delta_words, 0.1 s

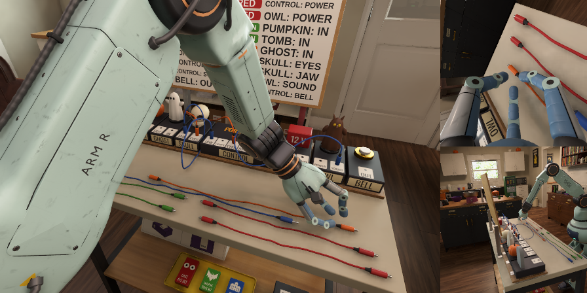R 259 453 389, 70 67 -25, -63 74 24, 23, tips 0 -19 146, 17 10 146, -17 10 146. Base. Camera 491, 0 56 83, 100 0 0

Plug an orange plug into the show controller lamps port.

R right 3 down 1 near 1 close 1t500499500i500500500m499500500 B500500500
